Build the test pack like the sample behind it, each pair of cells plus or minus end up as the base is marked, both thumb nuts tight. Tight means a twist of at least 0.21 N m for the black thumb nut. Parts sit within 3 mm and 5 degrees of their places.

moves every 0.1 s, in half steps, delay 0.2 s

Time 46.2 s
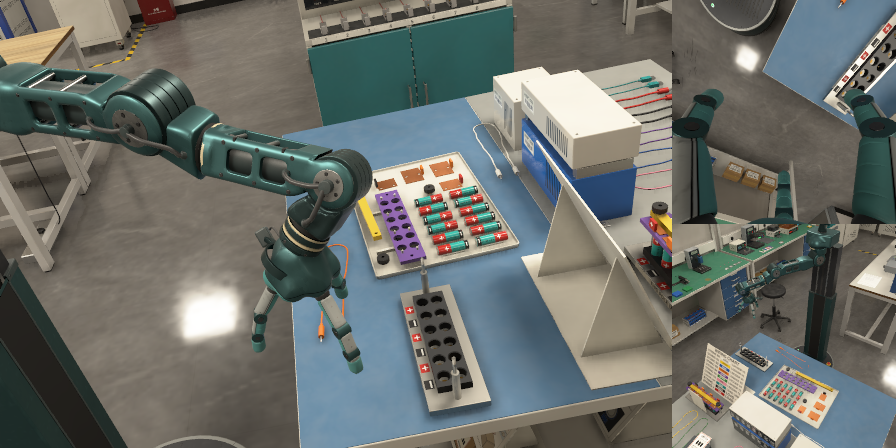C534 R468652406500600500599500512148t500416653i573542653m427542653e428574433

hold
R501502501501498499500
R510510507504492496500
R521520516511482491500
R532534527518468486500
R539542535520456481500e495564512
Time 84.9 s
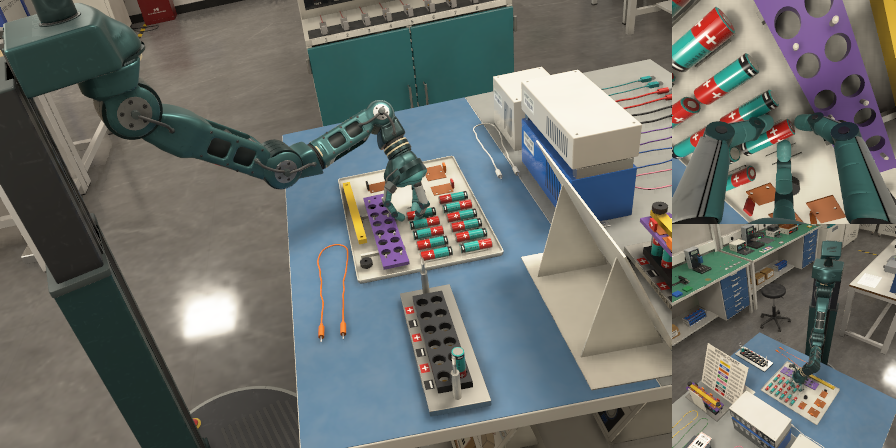C534 R508715559501600491441508581030t500477652i520512653m480511652e440661545

Rt500499500i495497500m503498501
Rt500504498i496498498m503498499
Rt500509496i492495495m507496496
Rt500514495i488493493m512493493
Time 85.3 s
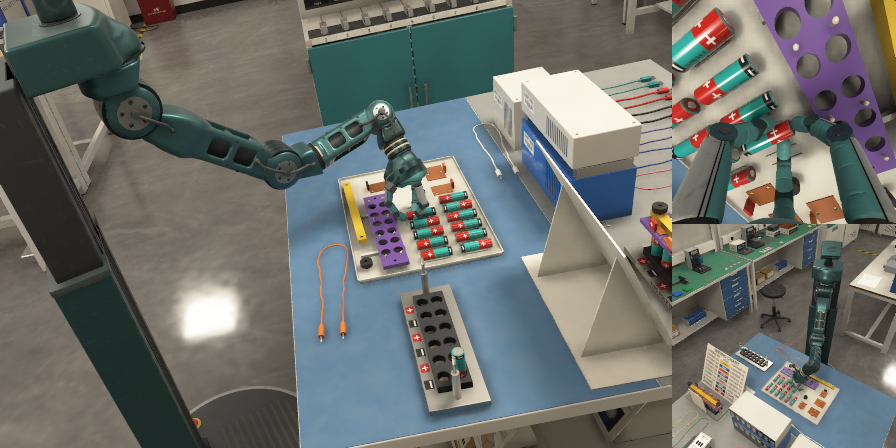C534 R508715559501600491441508581023t500478653i515509653m484509653e440661545

hold
Rt500511495m511493494
Rt500511495i490494494m511493494
Rm511493494
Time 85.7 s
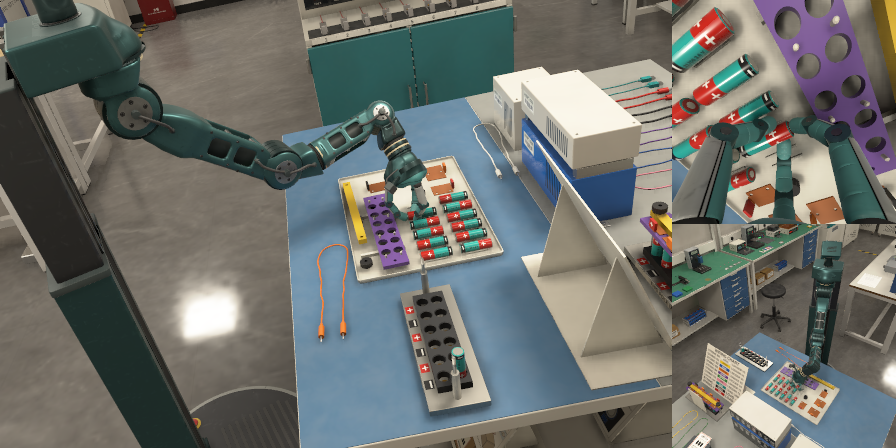C534 R508715559501600491441508581019t500481652i514508652m484509651e440661545

hold
hold
R500488500
R501470499m511492495
R508452491506506497500m511492494
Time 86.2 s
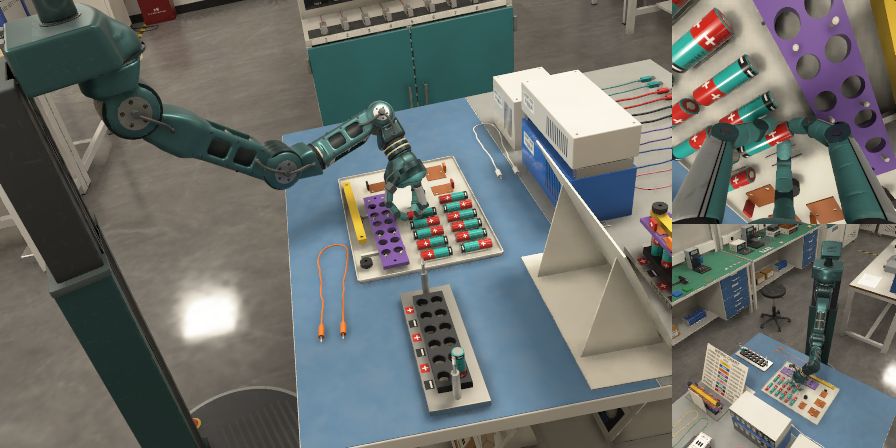C534 R508715559501600491441508581019t500481652i513508651m484509651e440661545

R514442478512514495500m512491494
R525448458524526495500i492495496m512491493
R537458442534536493500m512491493
R541466434540542488500m511491493
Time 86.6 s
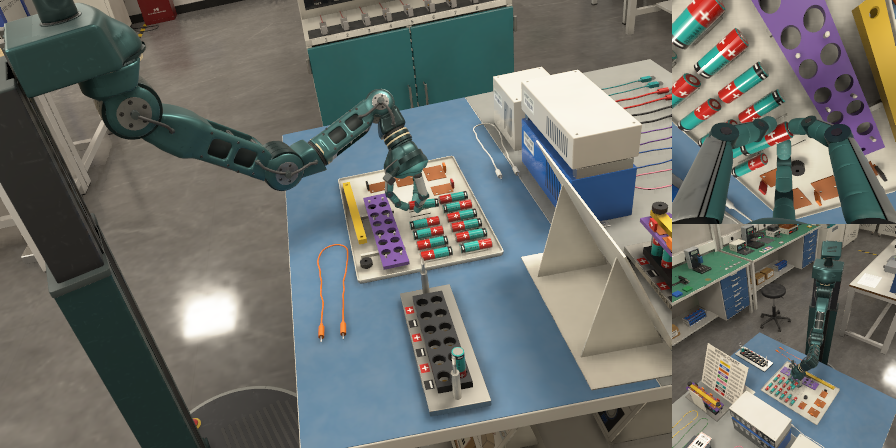C534 R510705556503600497447504585018t500481652i513507651m484509652e441661543

R538472434542544487500m511491493
R535476435542546487500m511491493
R532476435542546484500m511490494
R529478435540544482500m511490494
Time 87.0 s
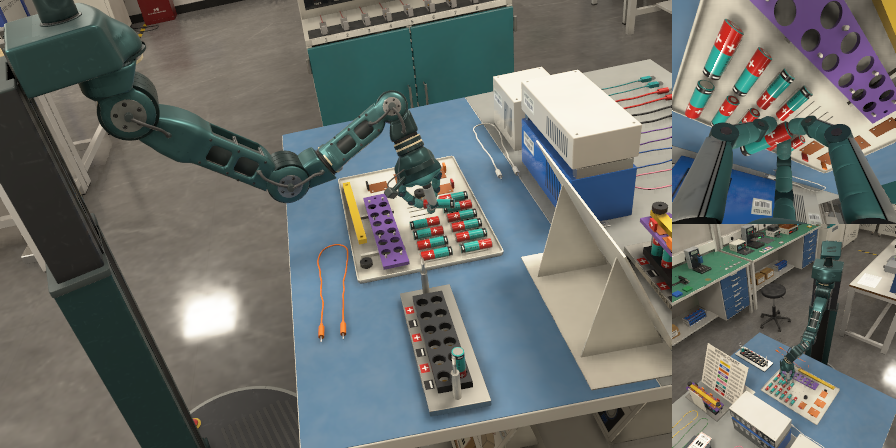C534 R519698542516595526478477595018t500481652i513507651m484509651e445662529

R528478436540544482500m511490493
R528476436542544484500m511490493
R524476435542544484500m511490493
R521476435540544482500m511490493
